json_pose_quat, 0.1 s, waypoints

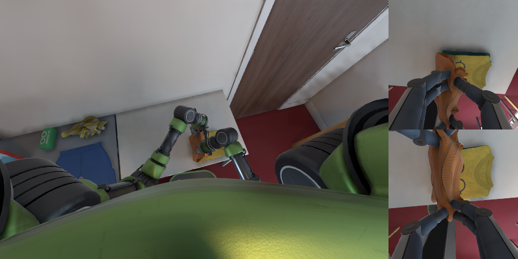R 270 -93 182, 5 1 -100, 14 -99 0, 1, tips 0 -15 143, 12 3 146, -12 4 145. L 392 -72 183, -5 -1 -100, 15 -99 0, 1, tips 0 7 142, 12 -11 145, -12 -11 145. Base. Camera 87 -7 990, 36 -4 -93, -12 -99 0
{"right": {"position": [0.270, -0.093, 0.182], "rotation": [0.003, -0.997, -0.071, -0.025], "gripper": 0.001, "thumb": [0.000, -0.015, 0.143], "index": [0.012, 0.003, 0.146], "middle": [-0.012, 0.004, 0.145]}, "left": {"position": [0.392, -0.072, 0.183], "rotation": [0.003, 0.997, 0.073, -0.026], "gripper": 0.001, "thumb": [0.000, 0.007, 0.142], "index": [0.012, -0.011, 0.145], "middle": [-0.012, -0.011, 0.145]}, "base": [0.000, 0.000, 0.000]}

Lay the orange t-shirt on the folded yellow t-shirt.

{"right": {"position": [0.270, -0.101, 0.173], "rotation": [0.001, -0.997, -0.075, -0.025], "thumb": [0.000, 0.013, 0.127], "index": [0.012, -0.022, 0.131], "middle": [-0.012, -0.019, 0.132]}, "left": {"position": [0.393, -0.079, 0.175], "rotation": [0.001, 0.997, 0.073, -0.025], "gripper": 0.000, "thumb": [0.000, -0.019, 0.126], "index": [0.012, 0.013, 0.133], "middle": [-0.012, 0.012, 0.133]}}
